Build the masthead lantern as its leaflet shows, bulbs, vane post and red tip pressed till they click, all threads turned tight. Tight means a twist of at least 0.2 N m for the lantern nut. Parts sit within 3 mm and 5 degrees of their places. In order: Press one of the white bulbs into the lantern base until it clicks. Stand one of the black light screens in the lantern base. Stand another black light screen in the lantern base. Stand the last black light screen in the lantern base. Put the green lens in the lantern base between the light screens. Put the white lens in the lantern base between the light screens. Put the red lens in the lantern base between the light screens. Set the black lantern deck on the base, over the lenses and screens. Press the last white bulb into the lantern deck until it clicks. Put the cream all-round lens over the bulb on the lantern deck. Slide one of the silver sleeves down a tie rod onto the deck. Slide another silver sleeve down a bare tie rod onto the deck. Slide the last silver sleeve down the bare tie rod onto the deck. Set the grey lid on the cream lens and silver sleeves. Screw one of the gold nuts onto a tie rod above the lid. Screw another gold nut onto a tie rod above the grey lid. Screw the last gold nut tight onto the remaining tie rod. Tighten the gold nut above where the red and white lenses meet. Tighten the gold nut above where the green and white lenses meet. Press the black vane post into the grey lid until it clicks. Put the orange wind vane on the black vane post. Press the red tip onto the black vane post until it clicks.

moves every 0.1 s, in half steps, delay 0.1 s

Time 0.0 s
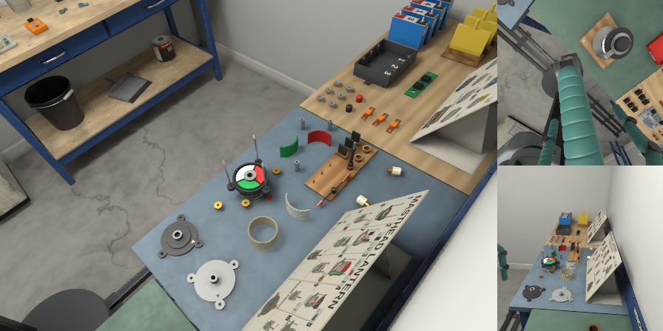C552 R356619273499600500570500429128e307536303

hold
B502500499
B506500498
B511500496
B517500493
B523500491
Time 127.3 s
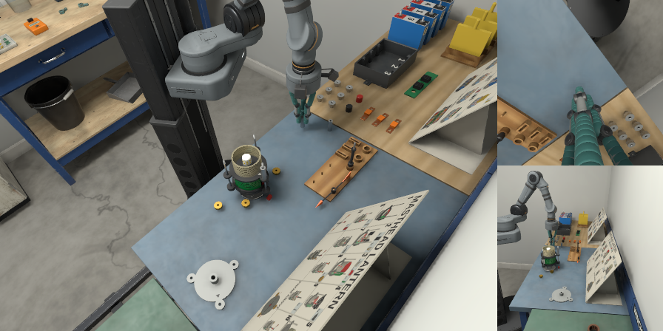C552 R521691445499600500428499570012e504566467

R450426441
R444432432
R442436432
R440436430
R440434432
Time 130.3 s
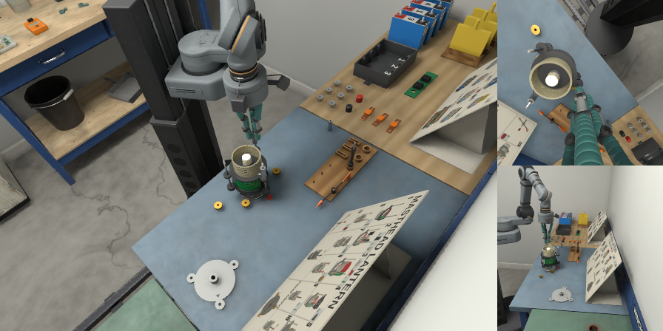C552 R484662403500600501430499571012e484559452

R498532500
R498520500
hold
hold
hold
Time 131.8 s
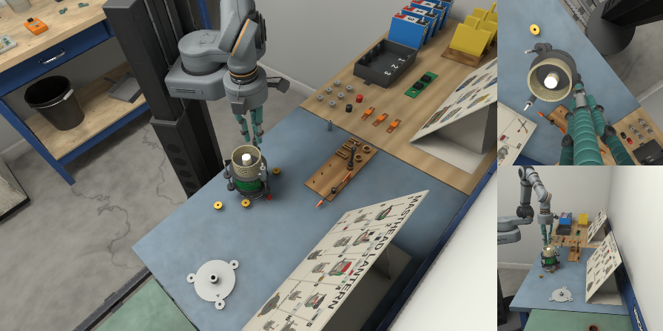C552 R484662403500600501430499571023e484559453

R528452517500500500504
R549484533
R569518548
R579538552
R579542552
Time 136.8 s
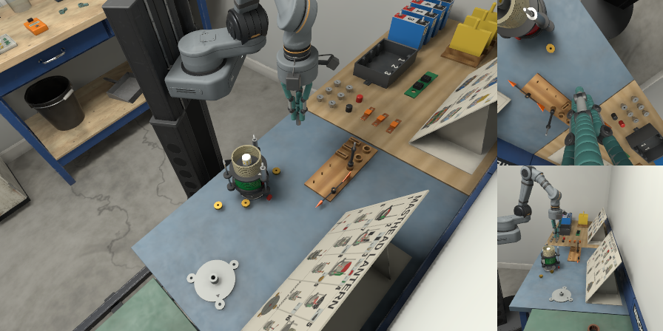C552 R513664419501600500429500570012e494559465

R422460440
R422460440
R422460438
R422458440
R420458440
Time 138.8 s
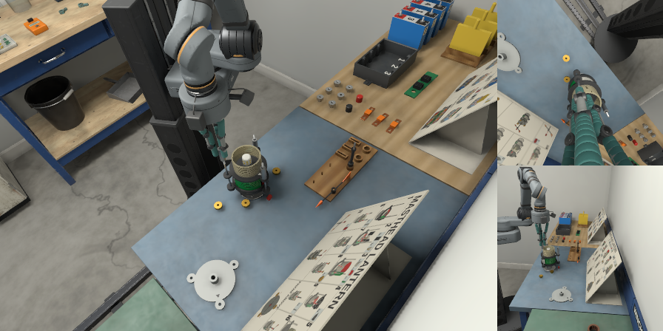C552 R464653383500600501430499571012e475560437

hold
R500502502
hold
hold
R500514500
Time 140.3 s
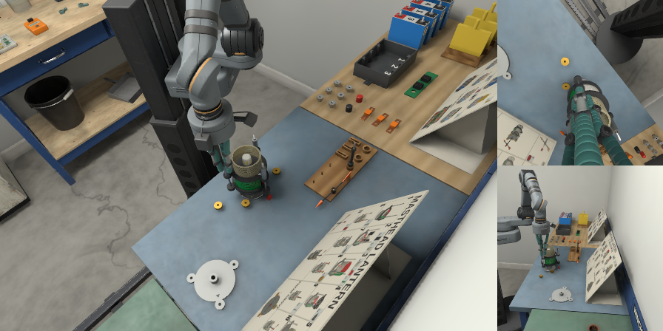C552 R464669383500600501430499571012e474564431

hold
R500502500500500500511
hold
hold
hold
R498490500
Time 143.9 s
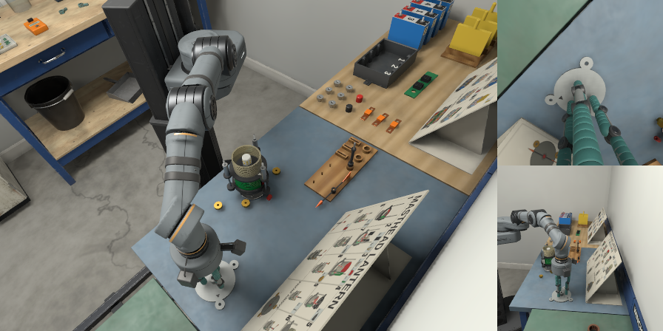C552 R453700319499600501429499570036e457611376

hold
R502500500500500500479
hold
hold
hold
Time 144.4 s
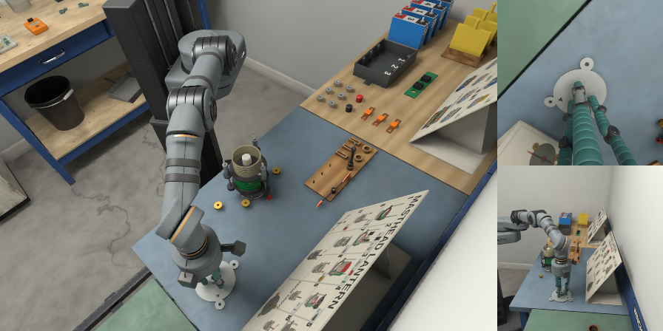C552 R453701319500600501429499570030e457612376

hold
hold
hold
hold
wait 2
R500474500500498500500
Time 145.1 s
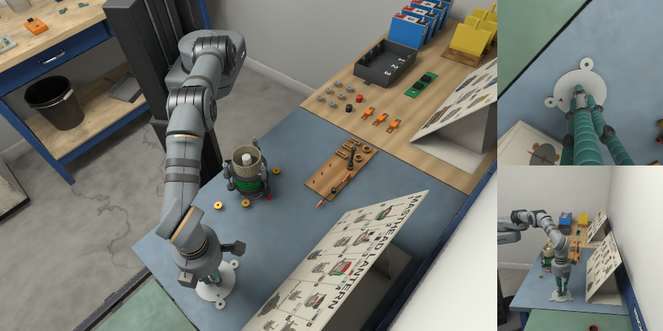C552 R453701319500600501429499570020e457612376

R500446500500494500500
R502418506500490500500
R504404514500486500500
R511400528500484500500
R517406546502484500500
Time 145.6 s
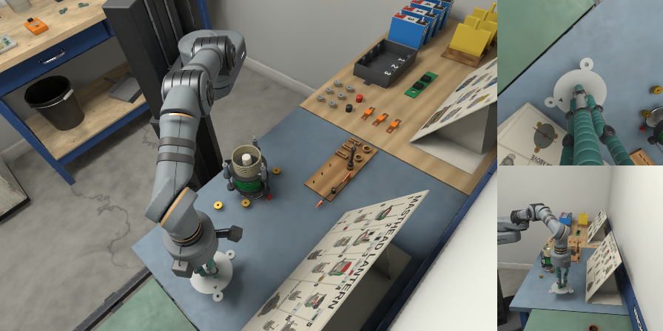C552 R453685321500600500424500565020e457601379

R522418567502484500500e526426559
R528432581502484500500e534426573
R533446591502484500500
R533458595504484502500
R533466597504486502500
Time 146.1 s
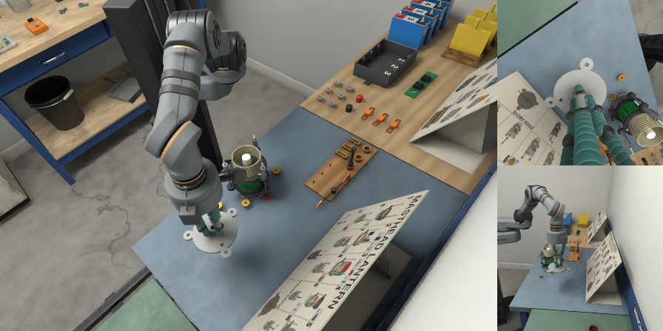C552 R460664338500600499415501553020e465580396

R533470599504486500500
R535470601502484500500
R535470603502484500500
R535472601504484500500
R533474599504484500500
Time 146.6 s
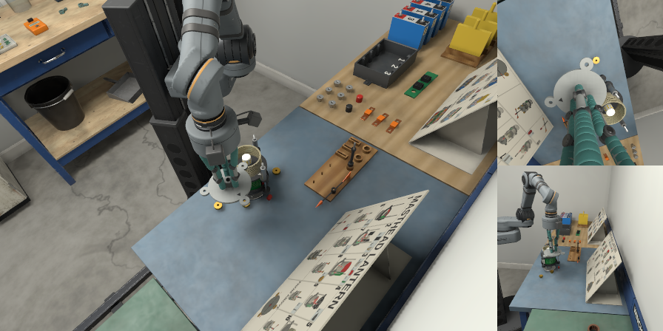C552 R469656365500600499408500540020e474565421

R533478597504484500500
R531488591502486500500
R520508561502490502500
R509522526
R504518504504498500500
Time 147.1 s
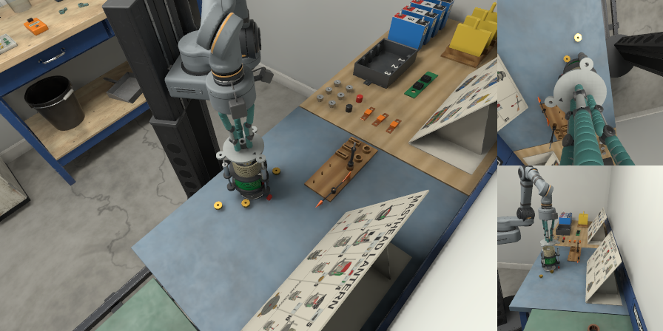C552 R478652388499600499404500528020e479558443

hold
hold
R500500502
hold
hold
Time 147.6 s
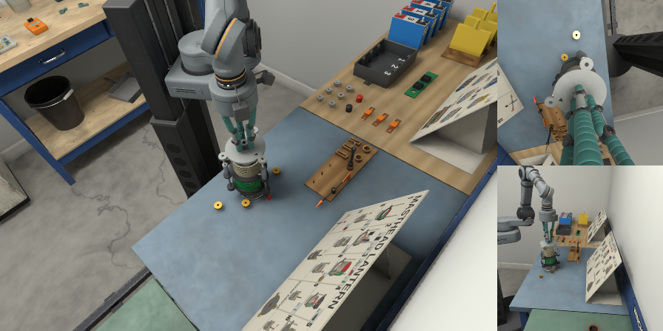C552 R478654389499600501404499527020e479558442

R498508500498500500500
R496516500
R496518500
R498516500
hold
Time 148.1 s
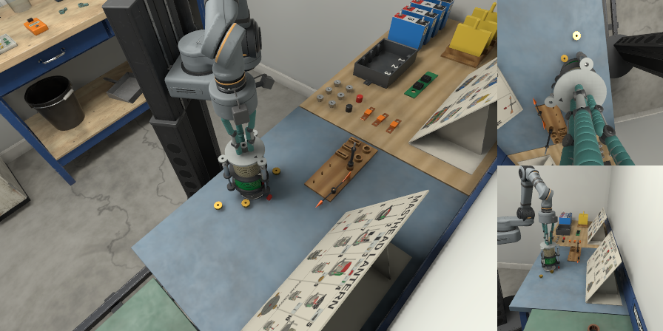C552 R478657389500600500404500527020e479559442

R500502500
R500500500500500500500
hold
hold
R500508500
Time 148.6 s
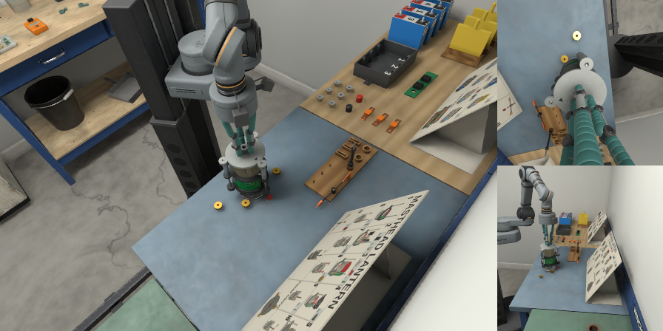C552 R478659389500600500404500527020e479559441

R500518500
R500518500
R500514500
hold
hold
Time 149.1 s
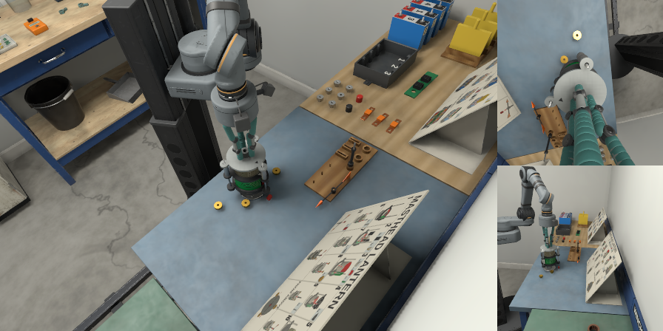C552 R478662389500600500404500527020e480560440

hold
R500504500500500500512
hold
hold
hold
hold
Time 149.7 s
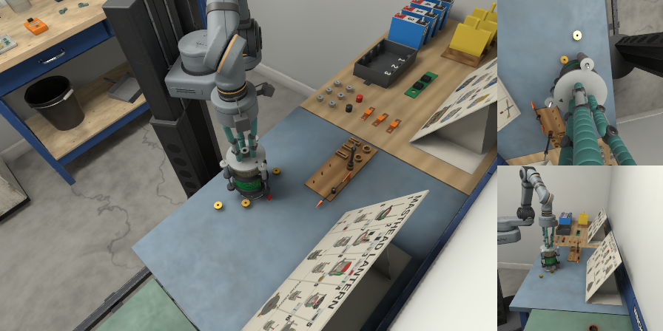C552 R478662388500600500404500527032e479560439

hold
R500492502
R500474502
R490456494
R472446483500500498500
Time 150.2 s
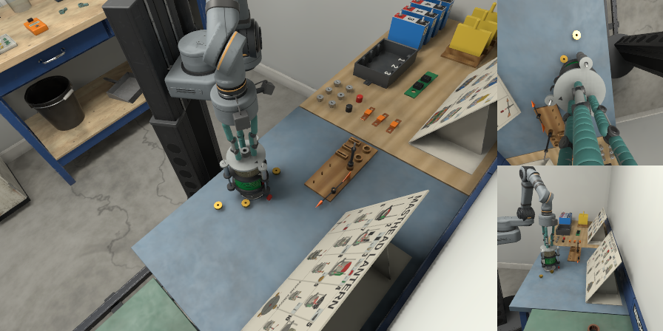C552 R478660389500600500404500527032e479559441

R449458467502500496505
R425486454
R417518448502500498500
R421544450502500498500
R435566460502494498500
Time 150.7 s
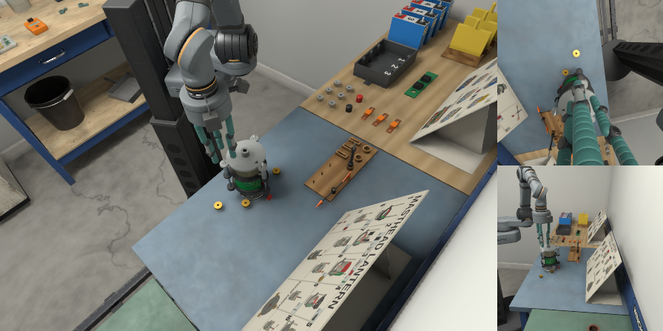C552 R463653380502600501404501527037e472560433

R455586473500480498500
R474598485498462496500
R488604494496446496500
R496604498496436496500
R500602500496432498500
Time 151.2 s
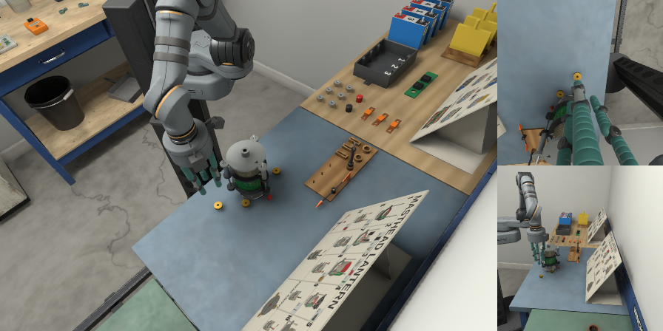C552 R452676374505600504400505501037e462568416

R502586500496442498500
R502560502496460498500
R502532502498476498500
R502512502
hold
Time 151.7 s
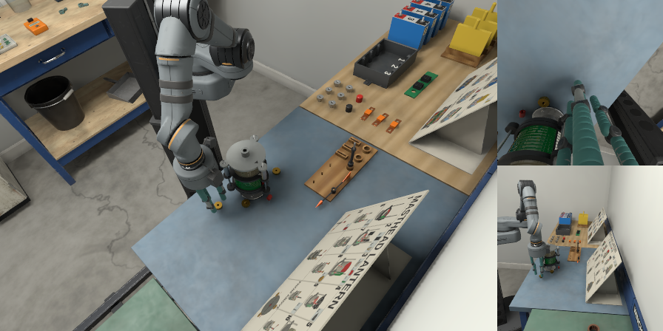C552 R452696374506600504410508457037e458577405

R500500500
hold
R502508500500500502500
R506520498500500504500
R508526498
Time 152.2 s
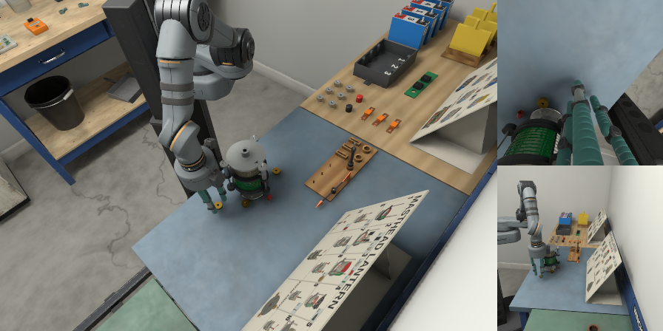C552 R452697374505600504410507456037e459577405

R504524500
R500516502
hold
R500502500
hold
R500500500500500500481
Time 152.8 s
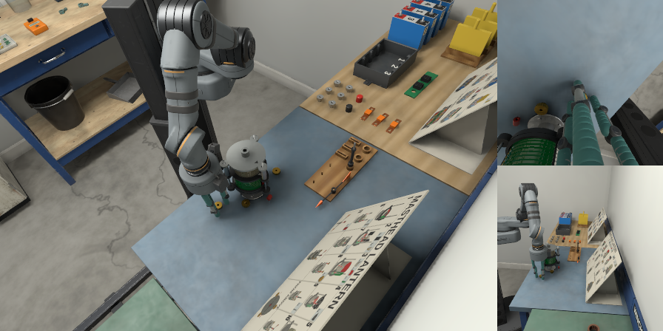C552 R453702374505600504410506457037e459580403

hold
hold
hold
hold
hold
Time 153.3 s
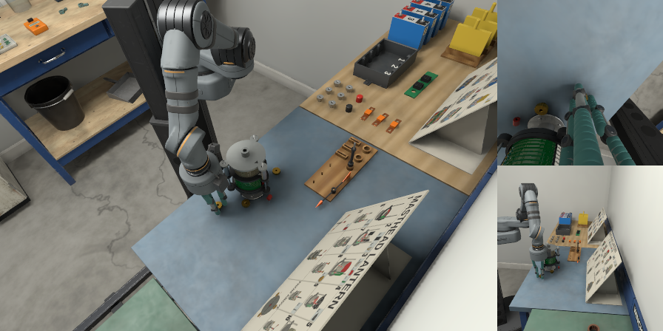C552 R453702374505600504410506457024e459580403

R500500500500500500494
hold
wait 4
R500492500
R500484500
R500482500
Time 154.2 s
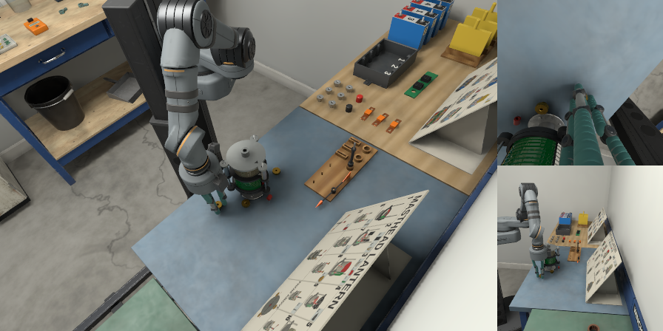C552 R453701374505600504410506457023e459580403

R500484500
hold
hold
hold
hold
R500468500500492500500
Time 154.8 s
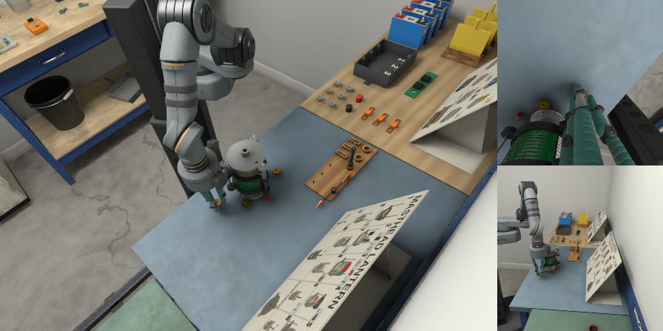C552 R453698374505600504410506457023e460578405

R500434500500484500500
R500412500500478500500
R500404500500474500500
R502400502500472500500
R504400504500472500500
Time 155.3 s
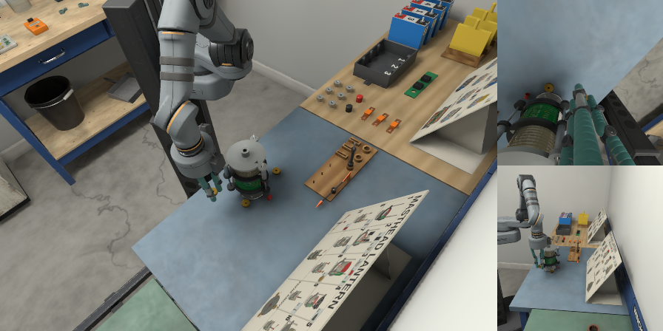C552 R453681373504600504418505443023e462569413

R512400510502472500500
R523406519502472500500
R541428533502474500500
R553454544502476500500
R541486535502482500500
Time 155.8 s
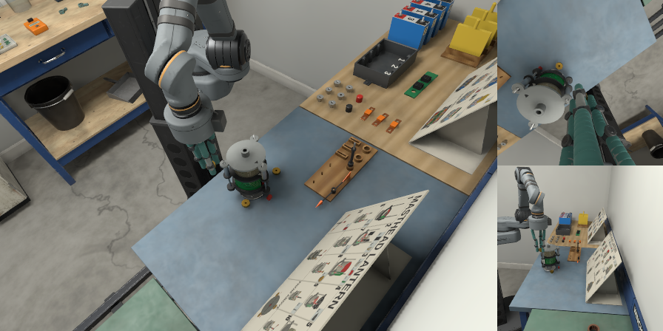C552 R458656378502600504435505424023e467560428

R523510519502490500500
R508514506
hold
hold
R500498500500498500500
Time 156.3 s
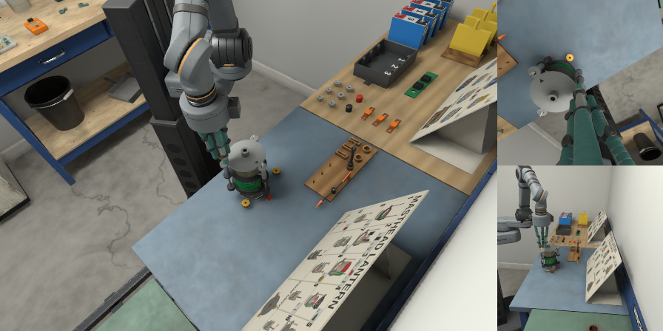C552 R464656383502600505442505419023e470559432

hold
R500500498500500500500
R498502500
R498508502
R496516502
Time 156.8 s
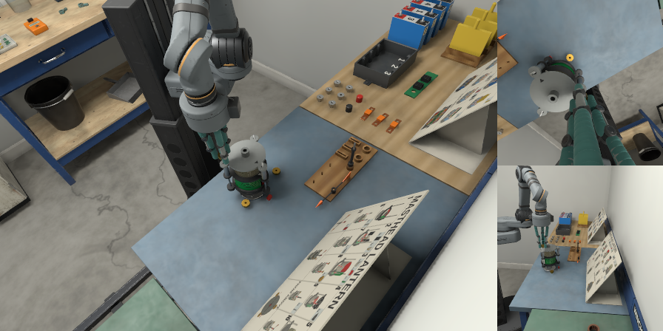C552 R464656383502600505442505419023e470559432

R498518500
R498514500
R500508500
hold
hold
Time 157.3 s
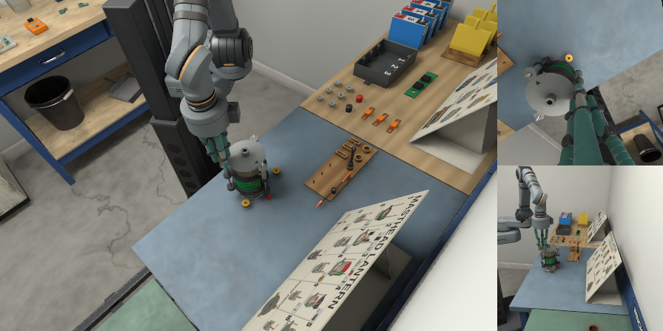C552 R463660383502600505442505419023e470559431

hold
R500506500
R500512500500508500500
R500510500500548500500
R498502500498590500500
R498502500500610500500
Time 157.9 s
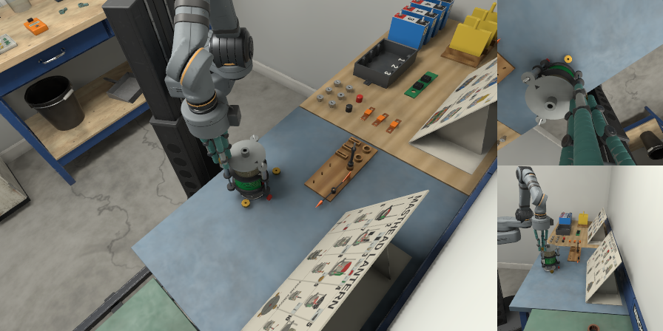C552 R464661383503600505431505428023e470560430

R498502500500614500500
R498502500500614500500
R498502498500614500500
R498502498500614500500
R498502498500614500500
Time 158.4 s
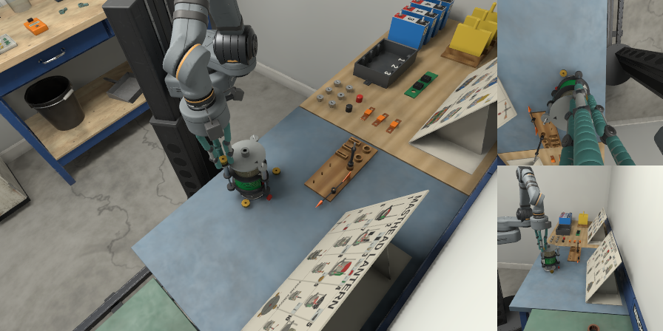C552 R464661383505600500403504526023e471560433

R498502498500614500500
R498502498500614500500
R498502498500614500500
R498502498500614500500
R498502498500614500500
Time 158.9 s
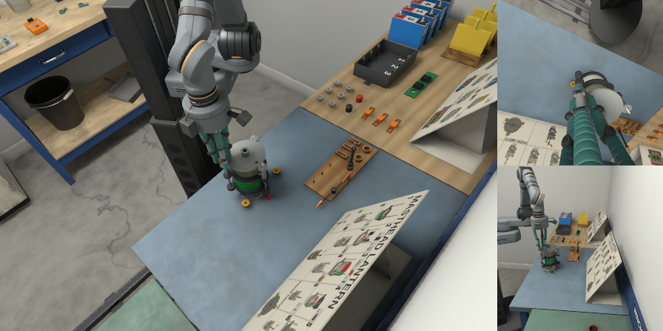C552 R464661383501600496476504597023e474560436

R498502498500614500500
R498502498500614500500
R498502498500614502500
R498502498500614502500
R498502498498614502500
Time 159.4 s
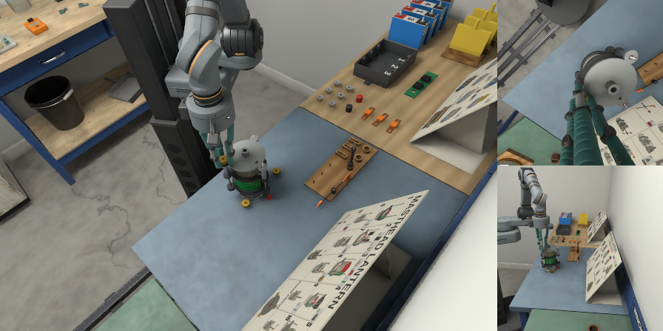C552 R464661383497600497574504567023e476561436

R498502498498616502500
R498502498500606500500
R498502498500566500500
R498502498500524502500
hold
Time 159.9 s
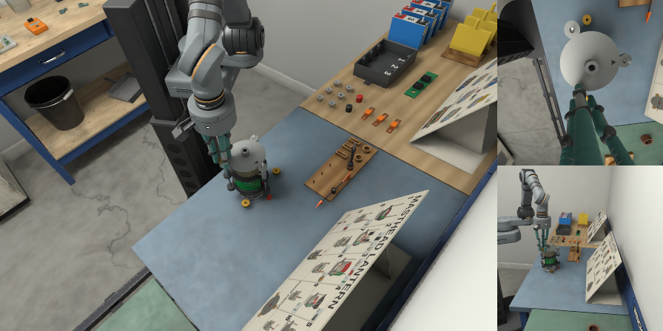C552 R464661383495600501598505481023e476563435

hold
R498502498500454500512
R498502498500410500500
R498500500500394500500
R500500500500394500500
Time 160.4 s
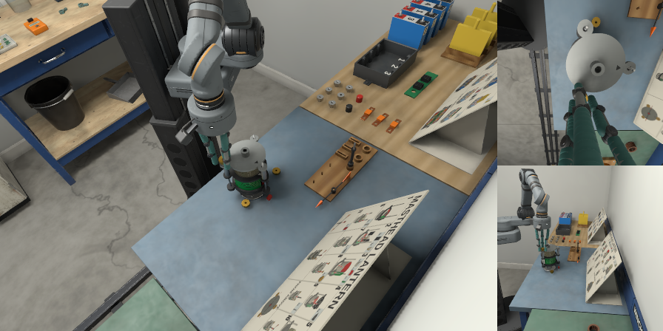C552 R463661383495600500599505511031e476563435

R500500500500394498500
R500500500502396498500
R498500500502396500500
R500500500502396500500
R500498500502394500500
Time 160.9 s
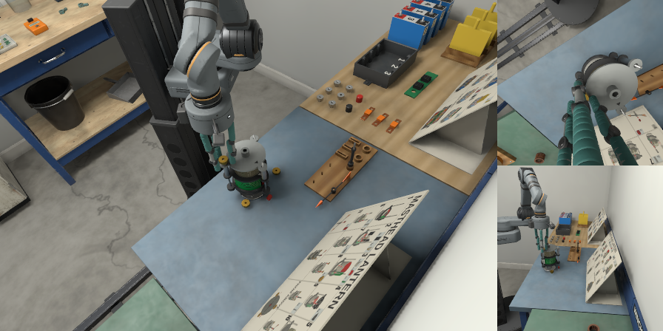C552 R463661383498600498545503589035e475561436

R500500500502394500500
R500500500502396500500
R500500500502396500500
R500500500502396500500
R500500500502396500500
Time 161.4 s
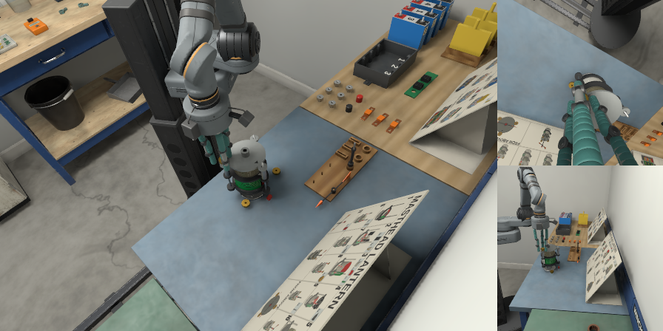C552 R463661383500600499450501587035e473560434

R500500500500394500500
R502500500500394500500
R502500500500394502500
R500500500500396502500
R500500500500396502500
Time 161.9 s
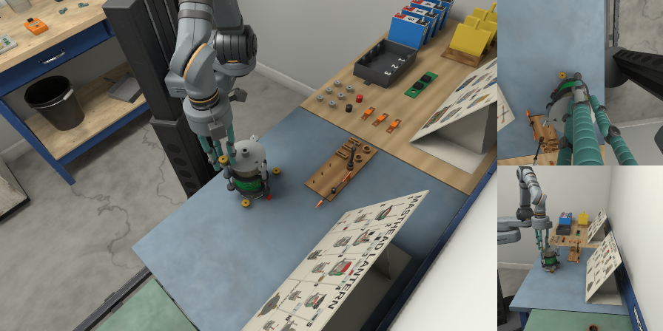C552 R464661383500600500400500506035e472559433

R498500500502396500500
R500500500502396500500e500502498
R500500500500394500500
R500500500500394500500
R500500500500396500500
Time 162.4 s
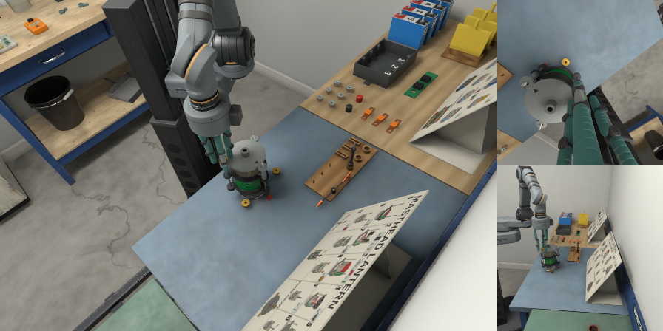C552 R464661383500600501440500420035e471559433

R498500498500396500500
R500500500500394500500
R502500502500396500500
R500500502502394500500
R500500500502396500500
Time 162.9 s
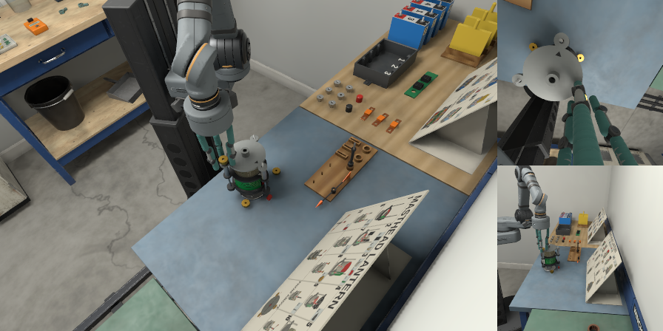C552 R464661383500600500534500406035e469558433

R500500498500412500485
R500500500500486500500
R500500500500568500500
R500500500500608500500
R498500498498616500500
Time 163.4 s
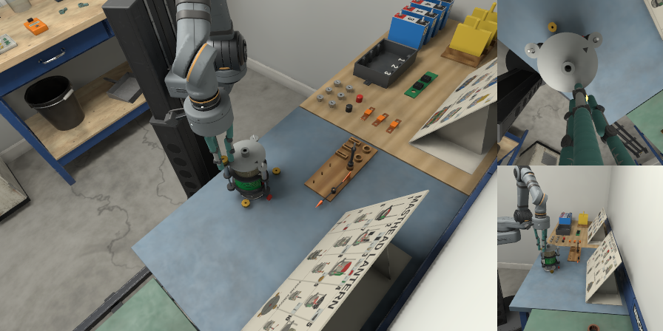C552 R464661383499600501563501422024e468558433

R498500498498614500500
R498500498500614500500
R498500498500614500500
R498500498500614500500
R498500498500614500500
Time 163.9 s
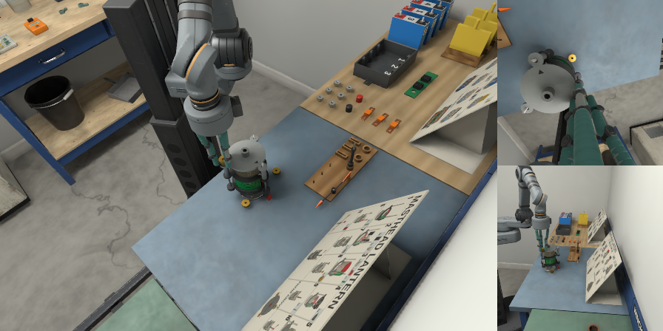C552 R464661383500600501461501408023e470559433

R498500498500614500500
R498500498500614502500
R498500498498614502500
R498500498498614502500
R498500498498614500500
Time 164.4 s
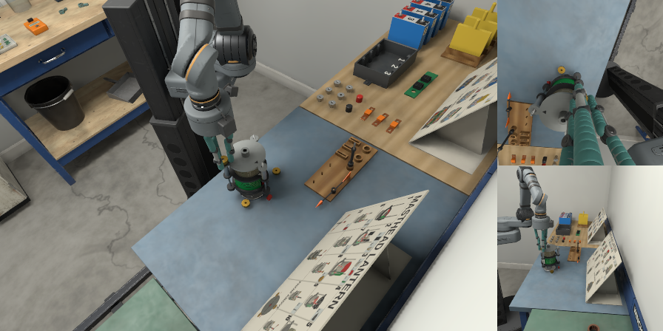C552 R464661383499600501400499491023e472560433

R498500498500614500500
R498500498500614500500
R498500500498614500500
R498500500498614502500
R498500500500614502500
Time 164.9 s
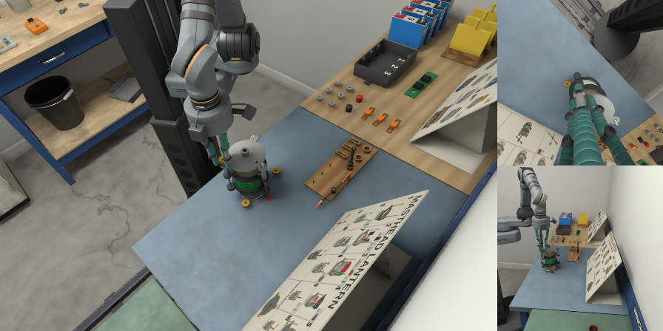C552 R464661383500600501445499583023e473561434

R498500500500614500500
R498500500500614500500
R498500500500614502500
R498500500500614502500
R498500500500614500500
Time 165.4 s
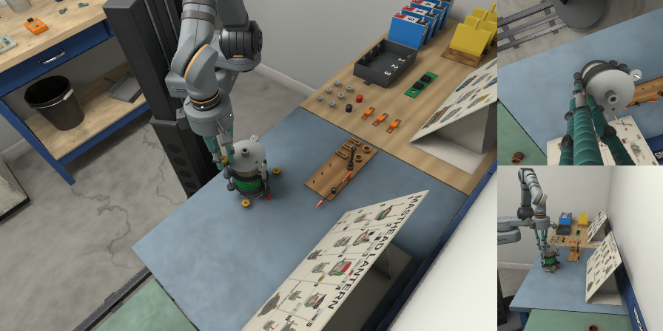C552 R464661383500600501546499589023e474562434

R498500500500614500500
R498500500500614502500
R498500500500614502500
R498500500500606500500
R498500500500566500500
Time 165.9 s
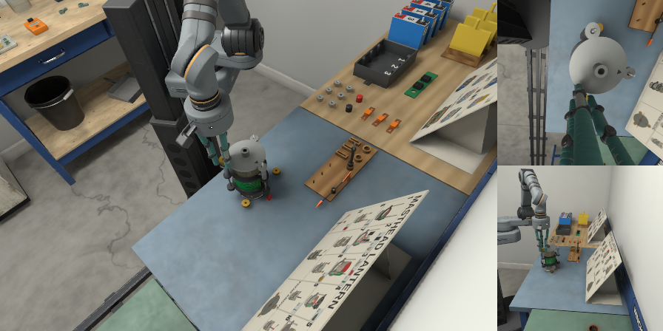C552 R464661383500600501600500501023e475563434

R498500500500524500500
hold
hold
R498500500500452500512
R498500500500404500500
